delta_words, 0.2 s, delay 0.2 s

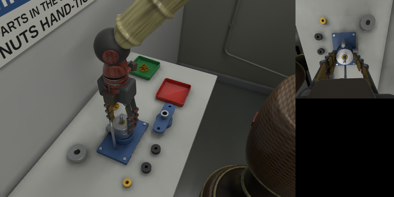R -80 575 436, 0 100 0, -91 0 42, 59. Camera 670, 0 73 68, 100 0 0

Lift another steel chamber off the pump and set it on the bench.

R up 5 tipaway 0 close 5
